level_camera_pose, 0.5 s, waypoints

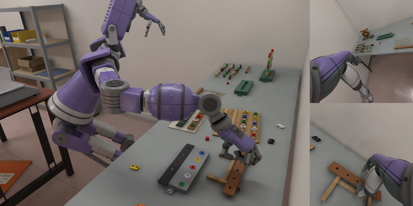R 237 495 566, 0 100 0, 85 0 -53, 23, tips 16 20 107, 16 73 108, 6 44 74, -10 40 66. L -15 232 1539, 0 100 0, -99 0 -13, 96, tips 15 12 123, 21 -106 124, 4 -106 125, -13 -107 122. Camera 541, -3 43 90, 100 6 0
R559624392500600500585500447023t500500500i500500500m500500500r500500500 L496558635500600500401500487096t500500500i500500500m500500500r500500500

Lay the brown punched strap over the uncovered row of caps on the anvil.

R559633391500600500584500446023
